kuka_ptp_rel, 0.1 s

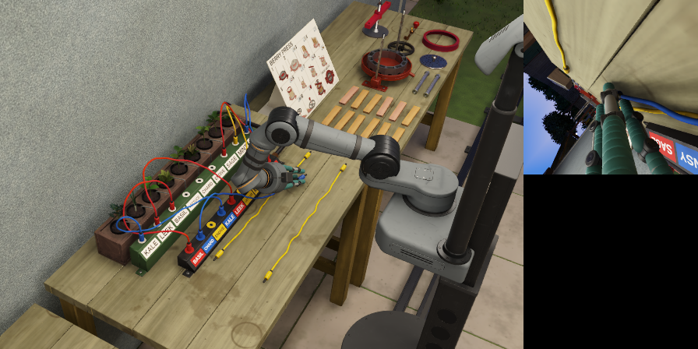R joints -12 -7 69 94 -73 84 -129, 506 -86 22, -23 -84 -49, 13 48 -87, 25. Torso joints 755. Base. Camera -121 1398 1417, 35 -67 -66, -87 -49 3

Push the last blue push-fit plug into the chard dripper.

PTP_REL {A1 0.00, A2 0.01, A3 0.24, A4 -0.23, A5 0.00, A6 -0.02, A7 0.00}
GRIP(6.1)
